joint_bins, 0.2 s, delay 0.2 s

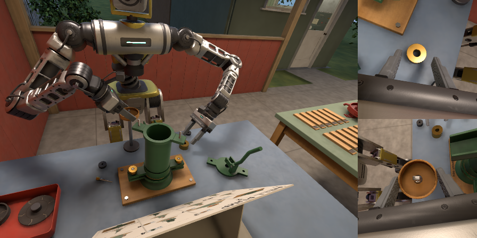R joints 26 40 -30 136 84 -91 -31, 281 -69 185, -10 63 -77, 99 16 0, 71. L joints 24 69 -53 118 90 -46 -51, 338 177 51, 11 -63 -77, -99 -16 0, 58. Torso joints 399. Base. Camera 846 -137 570, -73 36 -58, 37 92 11

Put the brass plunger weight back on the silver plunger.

121 130 126 126 122 133 121 142 128 128 128 128 128 128 128 134 128 128 128 128
